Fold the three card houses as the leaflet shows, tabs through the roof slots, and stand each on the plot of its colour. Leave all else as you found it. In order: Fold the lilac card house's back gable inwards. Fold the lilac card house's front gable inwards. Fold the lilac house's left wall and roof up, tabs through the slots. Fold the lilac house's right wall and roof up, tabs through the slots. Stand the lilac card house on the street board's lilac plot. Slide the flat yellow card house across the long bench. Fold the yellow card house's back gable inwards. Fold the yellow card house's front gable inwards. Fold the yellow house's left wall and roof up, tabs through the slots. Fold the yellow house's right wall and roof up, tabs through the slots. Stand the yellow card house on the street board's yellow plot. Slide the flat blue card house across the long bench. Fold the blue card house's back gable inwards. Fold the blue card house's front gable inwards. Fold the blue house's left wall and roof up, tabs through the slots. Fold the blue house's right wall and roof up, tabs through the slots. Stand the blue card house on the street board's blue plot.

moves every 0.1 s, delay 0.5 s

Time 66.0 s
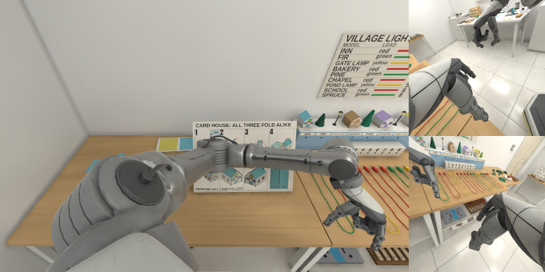C539 R626633263485597521581500558018t516527622i517574624m507547580r489544571e612612152 L603636308483595474415499553066t509505634i516393635m507453580r489456571e507604355 E554538

E470507
E438515
E404522
E379528
E365531
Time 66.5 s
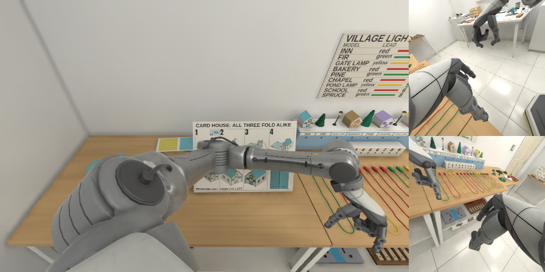C539 R626633263485597521581500558018t516527622i517574624m507547580r489544571e613612152 L603636308484595474415500553066t509505634i516393635m507453580r489456571e507604355 E554538

E367531
E383528
E412521
E448512
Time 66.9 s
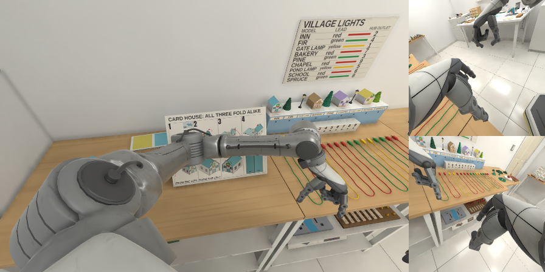C542 R612632297480597516562500578018t516527622i517574624m507547580r489544571e629610186 L577635333491595471404500527066t509505634i516393635m507453580r489456571e472603352 E538542

hold
hold
hold
hold
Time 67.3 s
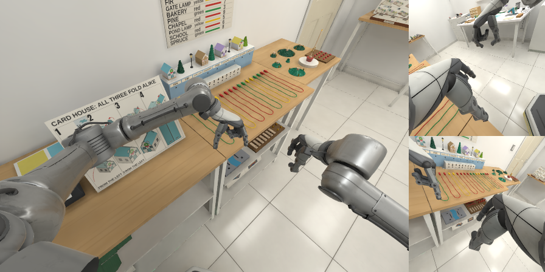C550 R559629346474597503511500599018t516527622i517574624m507547580r489544571e632608261 L511632359508595470404500472066t509505634i516393635m507453580r489456571e411600319 E506550

hold
hold
hold
B500500504
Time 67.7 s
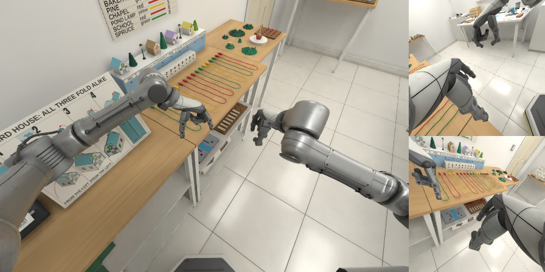C552 R544628353474597500499500600018t516527622i517574624m507547580r489544571e627607278 L494631359512595472408500460066t509505634i516393635m507453580r489456571e401600307 E499551

B500500510
B499500517
B499500525
B498500532
B498499538
B498499544
B498500550
